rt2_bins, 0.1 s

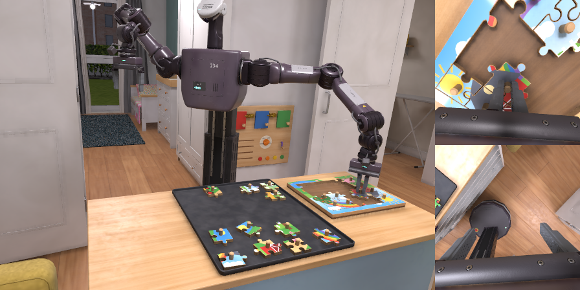R 367 -248 384, 0 0 -100, 0 -100 0, 110. L 156 701 36, 0 0 -100, -20 -98 0, 11. Base. Camera 1488 563 547, -90 -33 -28, -36 93 5

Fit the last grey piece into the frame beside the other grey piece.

0 128 128 128 128 128 128 0 128 128 128 128 128 128 172 128 128 128
